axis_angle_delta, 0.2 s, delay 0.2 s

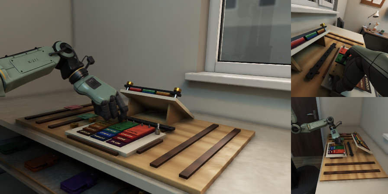R 534 -188 47, 36 -12 -93, -31 -95 0, 33, tips 21 20 133, 21 92 134, 8 53 84, -14 49 75. Camera -167 -533 277, 93 31 -20, 32 -95 3

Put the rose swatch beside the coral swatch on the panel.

position: 1.4 3.2 2.0; gripper: 3.5; thumb: -0.1 -0.2 0.2; index: -0.1 0.1 0.2; middle: 0.0 -0.1 0.5; ring: 0.0 -0.1 0.4
